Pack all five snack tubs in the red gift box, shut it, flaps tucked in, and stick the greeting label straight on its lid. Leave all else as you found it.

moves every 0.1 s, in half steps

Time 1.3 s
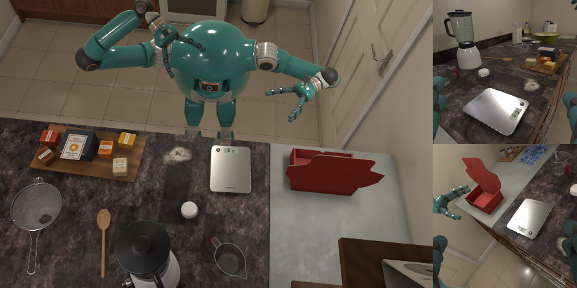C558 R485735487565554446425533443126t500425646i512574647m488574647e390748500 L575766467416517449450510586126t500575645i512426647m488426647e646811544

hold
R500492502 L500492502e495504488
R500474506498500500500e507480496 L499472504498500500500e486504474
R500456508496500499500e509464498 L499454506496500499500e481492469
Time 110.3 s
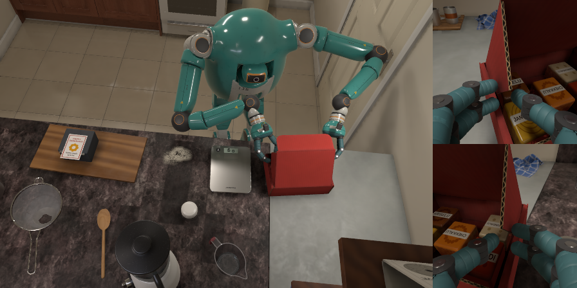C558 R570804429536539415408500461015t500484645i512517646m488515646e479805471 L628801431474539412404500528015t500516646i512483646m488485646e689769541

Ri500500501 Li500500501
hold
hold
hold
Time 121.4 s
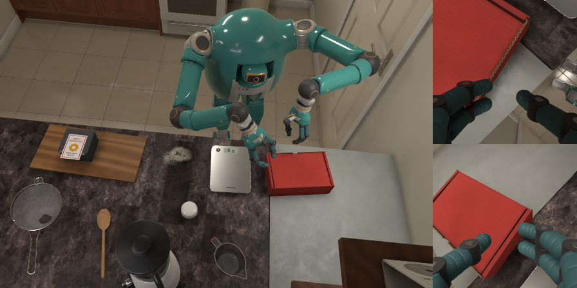C558 R563788420552578465427519434029t500476645i512523647m488523647e478788464 L592792448494597475440516579026t500521644i512479646m488478646e659742500

R451506591507520522500e463474501 L509498523495466511500t500503501i500498501m500499501
R450506593507520522500e453444499 L509498523495466511500
R450504593507520522500e453424497 L507498522493466511500
R451504591507520522500e459416498 L506498524493466511500e518490521
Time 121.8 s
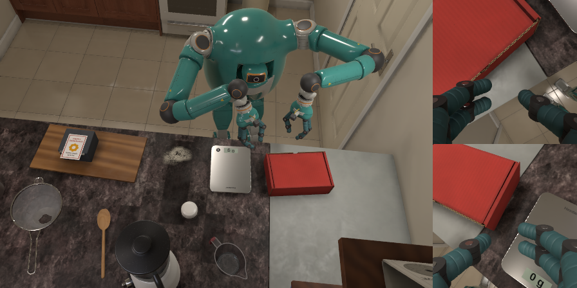C558 R551789441533586461416508447030t500476645i512523647m488523647e468778464 L594792453493595470421514560029t500524645i512477647m488477646e664741505

R458506576507518520500e471422499 L508498525495466511500
R469502560506514516500e483432502 L509494523495466511500
R481504534e491460502 L509498523495466511500
Re498484501 L507498522493466511500
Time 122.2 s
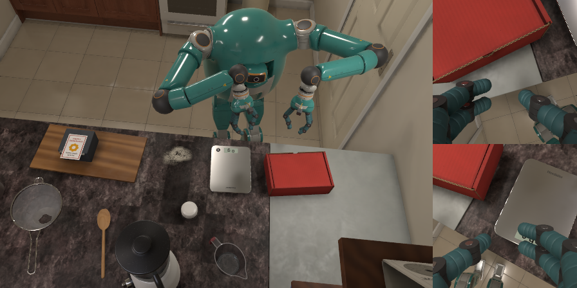C558 R543790454519590461410500456030t500476645i512523647m488523647e464765464 L596791458494593464407508537030t500524645i512477647m488477646e667740509

R500502500502500500500 L507500522493466511500
L507494522493466511500
L507496520496470509500
L504498516499478506500
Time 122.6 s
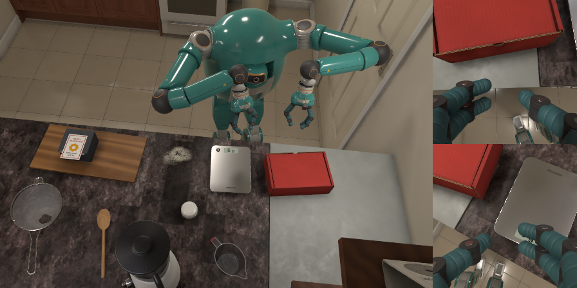C558 R543790454519591462410500456030t500476645i512523647m488523647e464764464 L597791463496591458401501512030t500524645i512477647m488477646e670739512

L502500509499488504500
hold
hold
L500500500
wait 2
R501500502
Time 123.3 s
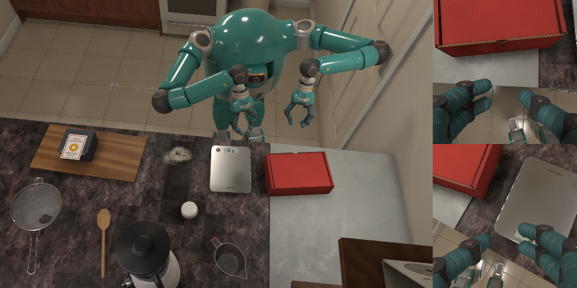C558 R543790454519591462410500456030t500476645i512523647m488523647e464764464 L598791464497591458400500507030t500524645i512477647m488477646e670739513

hold
hold
hold
B500498498
B500493491
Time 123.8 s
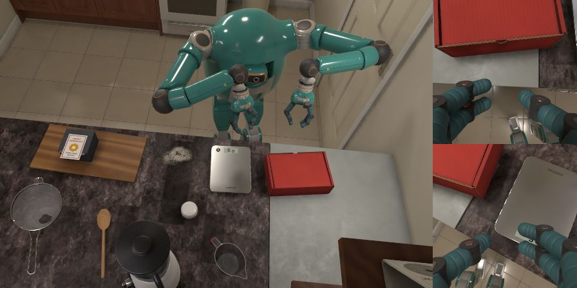C558 R543790454519591462410500456030t500476645i512523647m488523647e464764464 L597791464497591458400500507030t500524645i512477647m488477646e670739512

B500486481
B500479473
B500473466
B500469461
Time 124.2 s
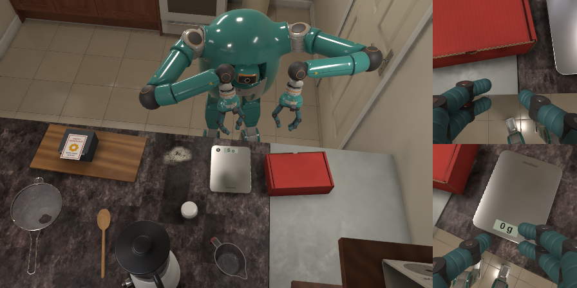C558 R527790453516591461407500463030t500476645i512523647m488523647e448764469 L581791459493591458401500515030t500524645i512477647m488477646e657739502

B500468458
B500468457
B500470460
B500473465
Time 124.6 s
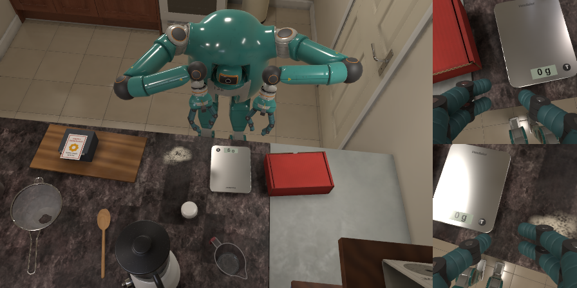C558 R499790455511591459403500475030t500476645i512523647m488523647e423764481 L554791454488591460404500528030t500524645i512477647m488477646e635739486

B500477471
B500484479
B500491488
hold
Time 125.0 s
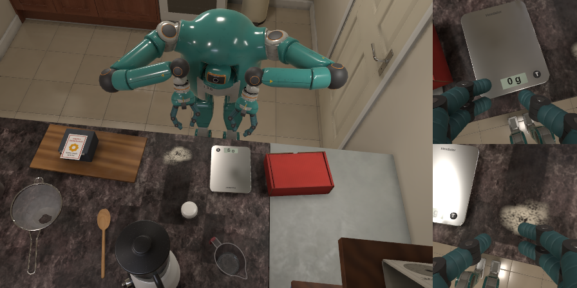C558 R484790457508591458402501482030t500476645i512523647m488523647e410764488 L538791452486591460406500534030t500524645i512477647m488477646e622739479

hold
hold
hold
hold
